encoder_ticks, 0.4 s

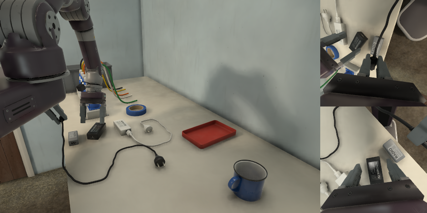R joints -9 54 35 70 3 45 3, 378 -130 77, -42 -2 -91, -6 100 0, 74. L joints -39 34 46 109 -4 -35 77, 316 -28 111, 30 -30 -91, -50 76 -41, 21. Torso joints 839. Camera -364 -538 465, 91 14 -38, 15 -99 -1
1945,2666,2445,2848,2086,2563,2079,74,1607,2433,2575,3292,2001,1655,2925,21,839

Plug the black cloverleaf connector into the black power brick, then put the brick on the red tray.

1946,2698,2447,2829,2086,2548,2077,64,1608,2433,2575,3292,1999,1655,2926,0,839
